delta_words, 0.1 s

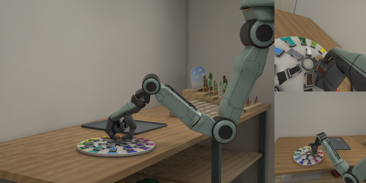R -68 349 1555, 0 100 0, -95 0 32, 5, tips 22 39 128, 24 72 131, 8 54 76, -13 52 68. Base. Camera 364, 0 10 100, 100 0 0

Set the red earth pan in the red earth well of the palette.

R down 2 close 5t501505498i501494497m500500500r500499500 B500500500
